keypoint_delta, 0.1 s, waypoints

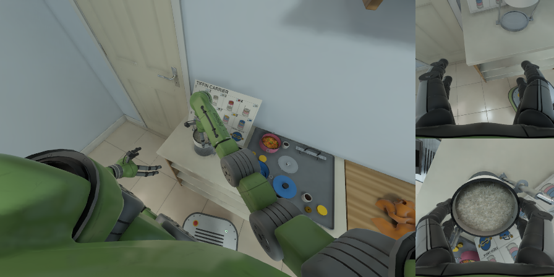R -22 638 452, 2 100 2, -27 -1 96, 108, tips 19 -61 148, 18 63 147, -18 63 147, -18 -61 147. L -302 636 298, 39 68 62, 77 13 -62, 126, tips 18 74 147, 18 -74 147, -18 -74 147, -18 74 147. Base. Camera 769, 0 83 56, 100 0 0

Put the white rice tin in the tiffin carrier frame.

R500536500497500515504500486t499524501i503462501m502462500r502539499 L500500500500500500500499500 B500500500
